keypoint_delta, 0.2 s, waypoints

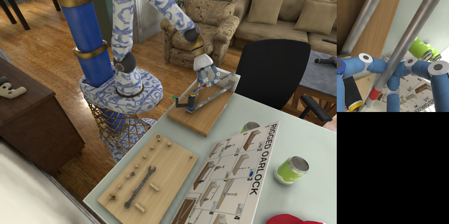R 209 501 626, 39 75 -54, 50 -66 -55, 5, tips 0 -18 132, 5 3 132, -5 4 132. Base. Camera 1407, 1 74 67, 100 -2 0

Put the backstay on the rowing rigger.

R500506500498502503502496498t500516490i480488481m519488482
